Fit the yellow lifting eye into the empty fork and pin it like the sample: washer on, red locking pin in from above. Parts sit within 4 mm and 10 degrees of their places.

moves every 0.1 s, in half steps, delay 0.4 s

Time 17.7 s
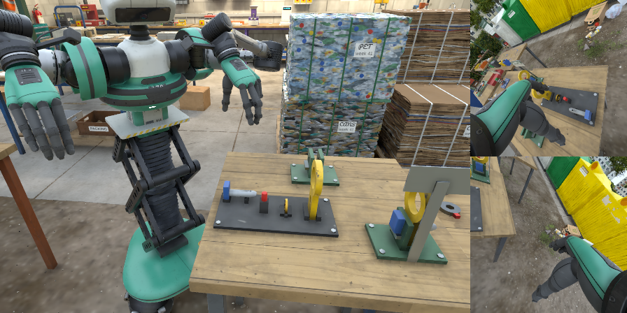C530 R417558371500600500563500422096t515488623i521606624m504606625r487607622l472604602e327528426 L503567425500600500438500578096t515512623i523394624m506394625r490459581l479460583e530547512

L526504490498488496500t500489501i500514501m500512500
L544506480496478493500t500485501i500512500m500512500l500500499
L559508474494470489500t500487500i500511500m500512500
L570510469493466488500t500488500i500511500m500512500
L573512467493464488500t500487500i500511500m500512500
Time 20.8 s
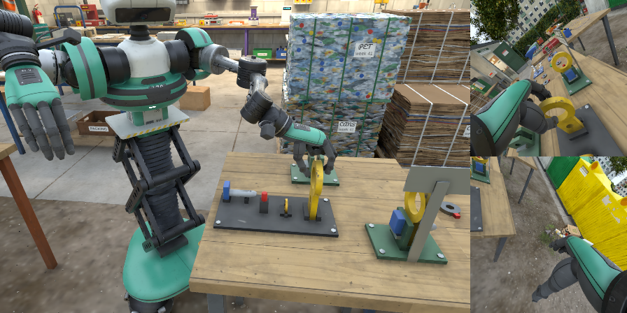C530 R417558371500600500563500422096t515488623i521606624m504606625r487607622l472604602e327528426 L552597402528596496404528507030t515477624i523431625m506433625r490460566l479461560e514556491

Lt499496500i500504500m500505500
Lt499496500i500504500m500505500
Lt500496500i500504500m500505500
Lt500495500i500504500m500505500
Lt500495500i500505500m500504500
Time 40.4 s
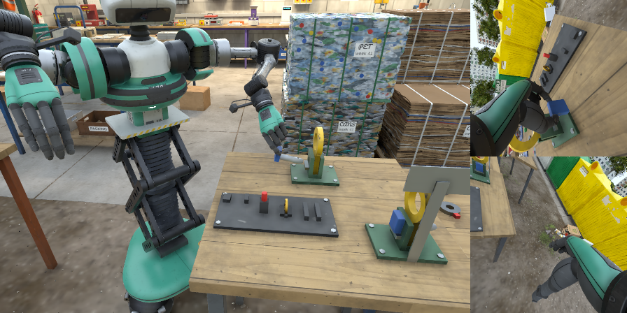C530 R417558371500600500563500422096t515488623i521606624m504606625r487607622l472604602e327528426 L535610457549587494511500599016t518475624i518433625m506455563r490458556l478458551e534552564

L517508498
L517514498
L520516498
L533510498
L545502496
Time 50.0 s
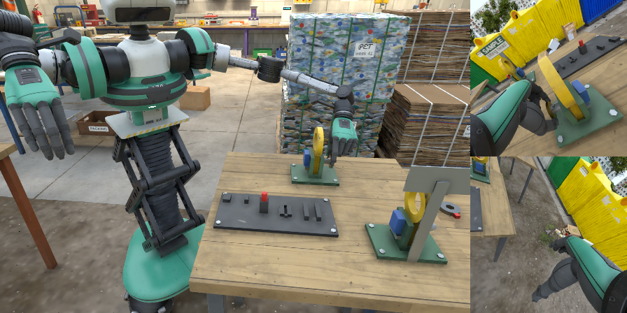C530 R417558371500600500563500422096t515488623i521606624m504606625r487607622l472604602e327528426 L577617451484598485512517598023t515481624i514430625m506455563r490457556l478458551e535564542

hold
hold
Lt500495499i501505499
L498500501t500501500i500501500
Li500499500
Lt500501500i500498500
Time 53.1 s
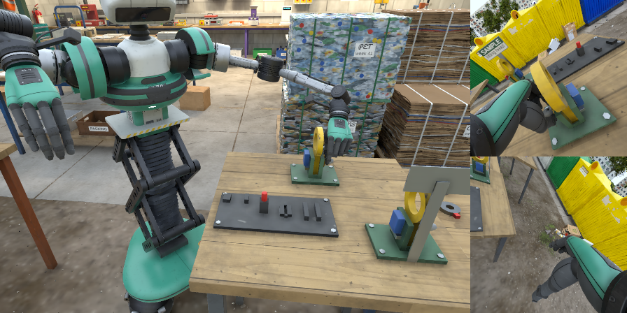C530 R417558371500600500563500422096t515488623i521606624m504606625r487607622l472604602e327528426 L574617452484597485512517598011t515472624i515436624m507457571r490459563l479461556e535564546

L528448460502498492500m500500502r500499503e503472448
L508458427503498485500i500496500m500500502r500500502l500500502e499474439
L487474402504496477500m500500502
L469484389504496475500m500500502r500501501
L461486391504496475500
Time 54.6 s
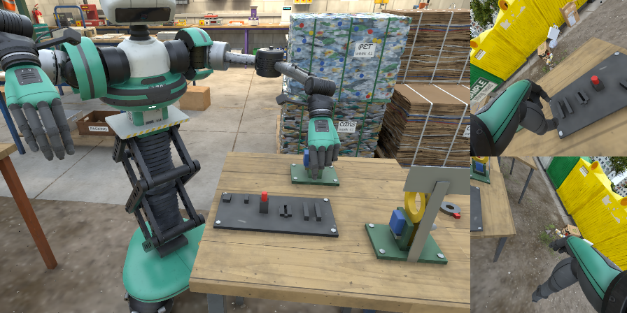C530 R417558371500600500563500422096t515488623i521606624m504606625r487607622l472604602e327528426 L549602410501600496511504599024t515480625i515426625m506457574r490460566l479461559e531553517

L435526490503502510500
L467534498
L489524501
hold
hold
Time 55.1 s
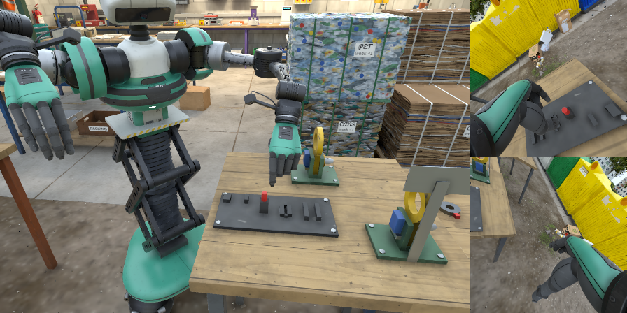C530 R417558371500600500563500422096t515488623i521606624m504606625r487607622l472604602e327528426 L522604405488599501511500599024t515480625i515426625m506457574r490460566l479461559e530552512

hold
hold
L500500500
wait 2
L500518500t500494500i500505500
L498538501503498501500
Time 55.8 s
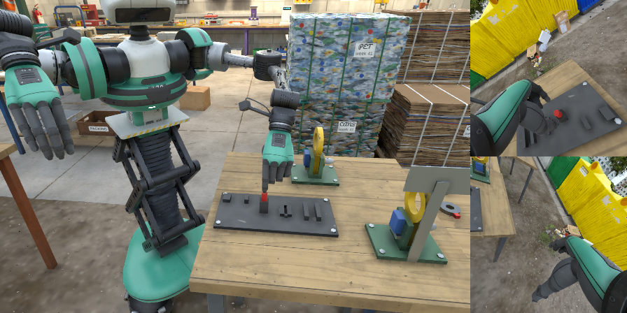C530 R417558371500600500563500422096t515488623i521606624m504606625r487607622l472604602e327528426 L520608405487599501511500599024t515480625i515426625m506457574r490460566l479461559e529554512

L499548503t500495500i500505500
L501540502501500502500t500495500i500505500
L501524502501500502500t500496500i500505500
Lt500495500i500505500
Lt500495500i500505500
L500500500t500495500i500505500
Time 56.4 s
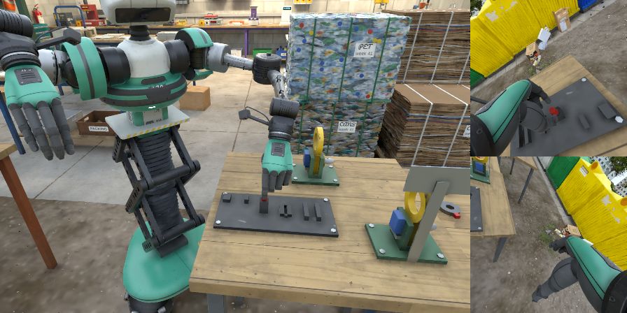C530 R417558371500600500563500422096t515488623i521606624m504606625r487607622l472604602e327528426 L520615405486599503510499599015t515474625i515431625m506457574r490460566l479461559e529557511

Lt500495500i501505500
Lt500495500i501506500
Lt500496499i500504499
Lt500491497i501509497m500500498r500500498l500500499
Lt501486495i502513495m500500497r500500497l501500497
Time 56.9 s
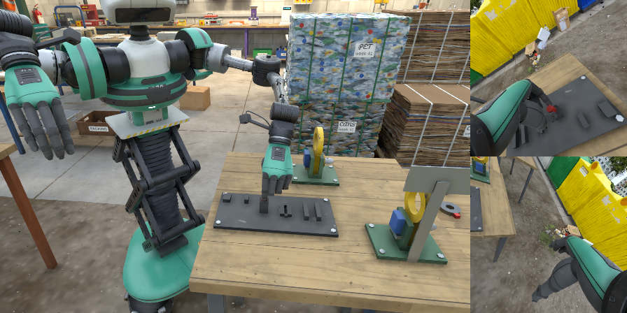C530 R417558371500600500563500422096t515488623i521606624m504606625r487607622l472604602e327528426 L520617405485599503510499599005t515467625i515438626m506457574r490460566l479461559e528559511

Lt501485495i502514495m500500497r500500497
Lt502484495i503515495m500500497r500500497l501499497
Lm500500497r500500497
Lm500500497r500500497l500500498
Lm500500497r500500497l500500498
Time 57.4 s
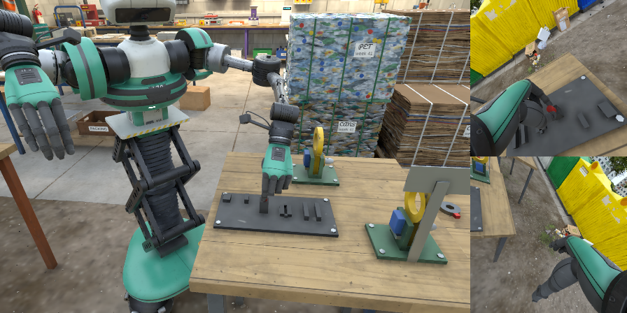C530 R417558371500600500563500422096t515488623i521606624m504606625r487607622l472604602e327528426 L520617405485599503510499599002t515466625i516440625m507457572r490460564l479461557e528559511

L500496500
L500478500m500500497r500499497l500499498
L500456500
L503432501e505466504
L511420503499500498500m500499498r499499499l500499499e506460506
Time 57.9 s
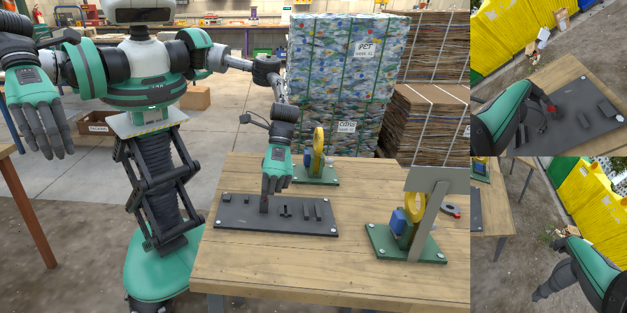C530 R417558371500600500563500422096t515488623i521606624m504606625r487607622l472604602e327528426 L520617405485599503510499599002t515465625i517440626m507457568r491460560l479460554e528559511

L536426508499500494500e506464506
L564446513499500489500
L589468517498500488500t503485495m500499499r500498499
L600486520499500485500
L603496521499502485500
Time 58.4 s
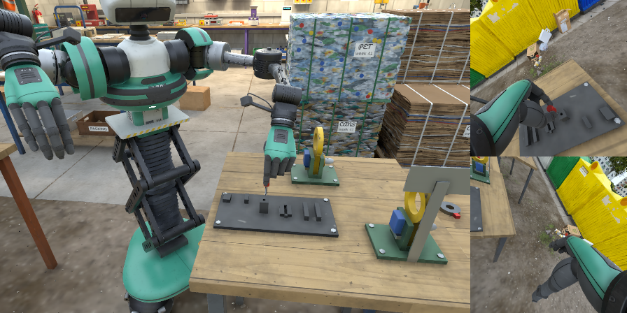C530 R417558371500600500563500422096t515488623i521606624m504606625r487607622l472604602e327528426 L522603406487599502510499599002t515465625i517440626m507456564r490459557l478459552e529553512

L603494521499502485500
L601494522499500485500e500494500
L600492525499500485500e498492496
L596494538499500489500e502498504
L589496554e505500518
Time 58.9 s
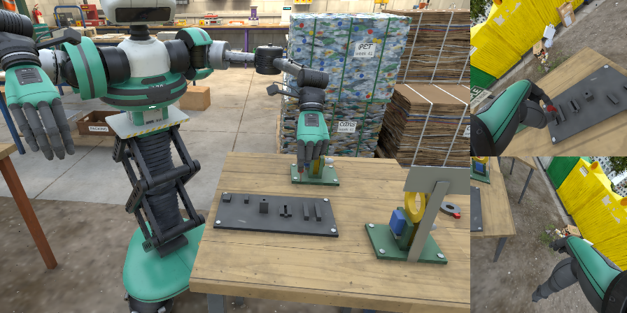C530 R417558371500600500563500422096t515488623i521606624m504606625r487607622l472604602e327528426 L546597410499600501511499599003t516465625i517440626m507455563r490457556l478458551e530550514

L571500575500500504500
L554498591501498511500
L532498601502498517500
L518500604504500523500
L506508599504500523500
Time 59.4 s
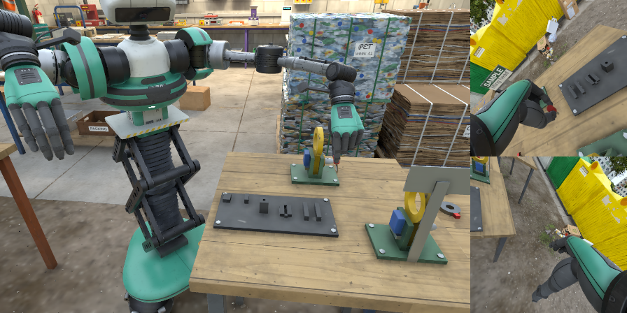C530 R417558371500600500563500422096t515488623i521606624m504606625r487607622l472604602e327528426 L569596418507600500511500599003t516465625i517440626m507455563r490457556l478458551e531550515

L500514587503500519500
L493522558502500512500
L490526533
L491520512
hold
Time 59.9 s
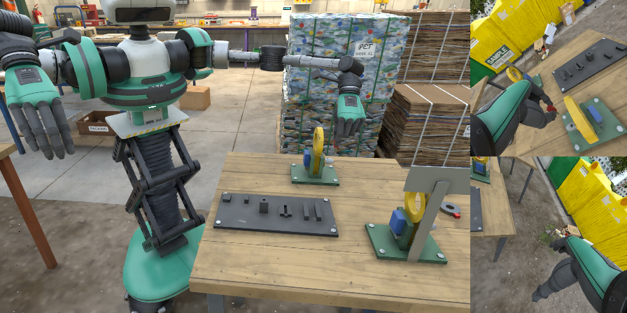C530 R417558372500600500563500422096t515488623i521606624m504606625r487607622l472604602e327528426 L576596446491600501510500599003t516465625i517440626m507455563r490457556l478458551e536552532

hold
hold
hold
L501502502498500501500
L499504503
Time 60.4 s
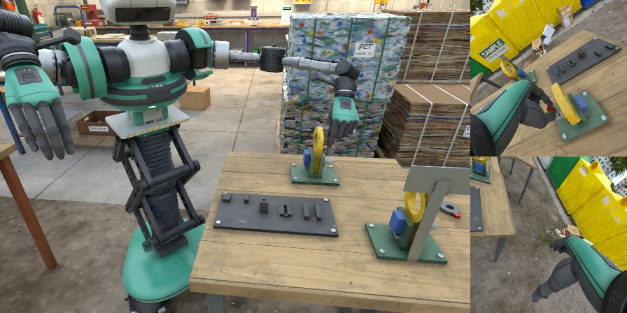C530 R417558371500600500563500422096t515488623i521606624m504606625r487607622l472604602e327528426 L575601452487599502510499599003t516465625i517440626m507455563r490457556l478458551e536555541

L499506503497500499500e500496509
L501508502497500499500t503485495
L501510502
L501510502
L500506500
hold
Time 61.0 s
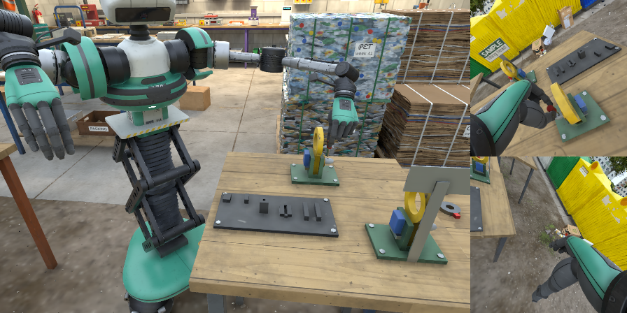C530 R417558371500600500563500422096t515488623i521606624m504606625r487607622l472604602e327528426 L574602452487599501510500599003t516465625i517440626m507455563r490457556l478458551e536555541

hold
hold
L498512501
L497526499
L498532501498500501500
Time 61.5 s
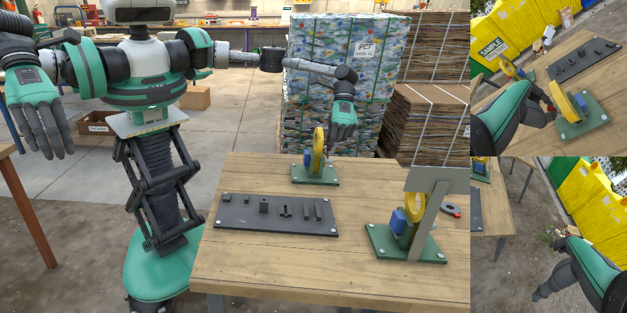C530 R417558371500600500563500422096t515488623i521606624m504606625r487607622l472604602e327528426 L575604452487599500510501599003t517465625i517440626m507455563r490457556l478458551e536555542

L500526500
L500520500
L499514498
L498508501
hold
L500500500
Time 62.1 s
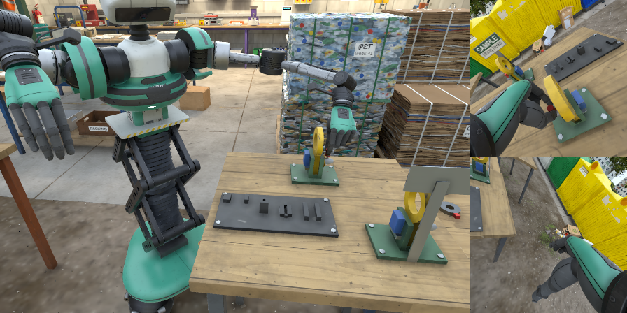C530 R417558371500600500563500422096t515488623i521606624m504606625r487607622l472604602e327528426 L574608452486599500510502599003t517465625i517440626m507455563r490457556l478458551e536557542

hold
hold
hold
Lt502489496i501512496
L498502501t501496499i500504499
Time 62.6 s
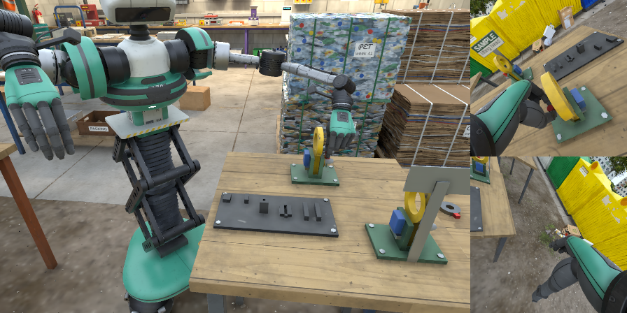C530 R417558371500600500563500422096t515488623i521606624m504606625r487607622l472604602e327528426 L574611452486599500510502599003t517465625i517440626m507455563r490457556l478458551e536558541

Lt500501500i500499500
Lt500501500
L500502500t500502500i500498500
L502498499t500502500i500498500
L504480500t500505500i500495500m500500502r500501501l500501501
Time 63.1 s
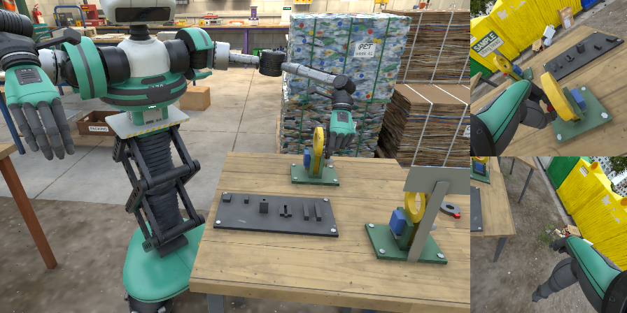C530 R417558371500600500563500422096t515488623i521606624m504606625r487607622l472604602e327528426 L574611452486599499510502599004t517466625i516440626m507455563r490457556l478458551e536558541

L504458500t499510500i499490500m500501505r500501502l500502504
L508440502t499514500i499486500m500500506r500502506l500501503
L508428507501500497500m500500506r500501504l501501505
L508420518501500493500m500500505e503466519
L506418531500500488500m500501504r500502503l501501504e503466535
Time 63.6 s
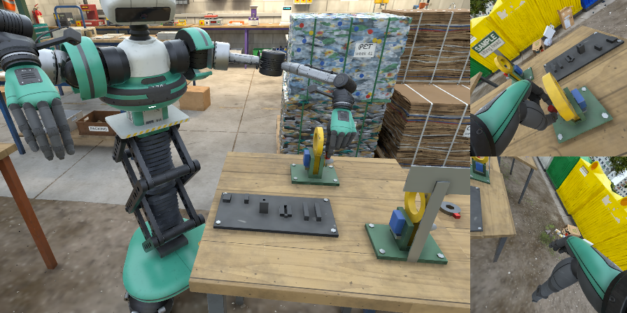C530 R417558371500600500563500422096t515488623i521606624m504606625r487607622l472604602e327528426 L575610452486599500510502599009t516469625i517436626m507455563r490457556l478459551e536558541

L504420541499500487500m500501503r500502503l500500502e499468548
L501426543499502487500r500501503l500500502
L501442536500502488500
L501458522501500493500r500499501
L501480511r500499501
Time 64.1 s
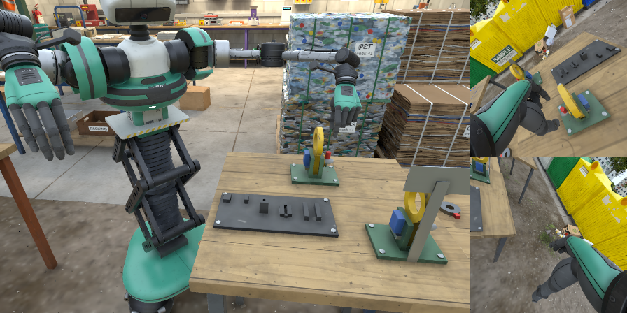C530 R417558371500600500563500422096t515488623i521606624m504606625r487607622l472604602e327528426 L577590456492600500510501599029t515483625i516422626m507456572r490460563l479461558e537551545

L500492504501500497500m500500501
L501500502r500500501
L500500500500500500500
hold
hold
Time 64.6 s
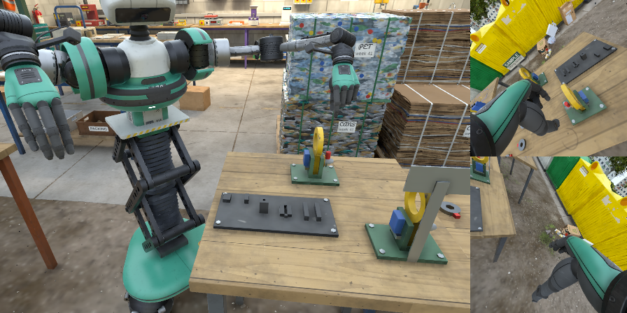C530 R417558372500600500563500422096t515488623i521606624m504606625r487607622l472604602e327528426 L577579463500600500511500599029t515483625i516422626m507456574r490460565l479461560e536547553

hold
hold
hold
hold
hold
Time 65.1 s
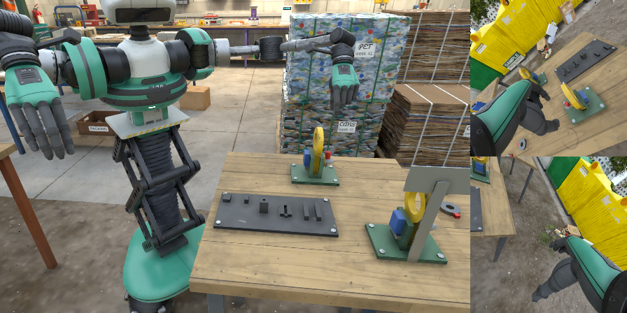C530 R417558371500600500563500422096t515488623i521606624m504606625r487607622l472604602e327528426 L577579463500600500511500599029t515483625i516422626m507456574r490460566l479461560e536547553

hold
hold
hold
hold
hold
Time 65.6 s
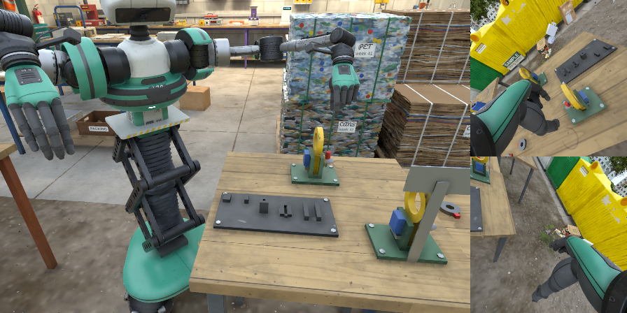C530 R417558371500600500563500422096t515488623i521606624m504606625r487607622l472604602e327528426 L577579463500600500511500599029t515483625i516422626m507456574r490460566l479461560e536547553

done
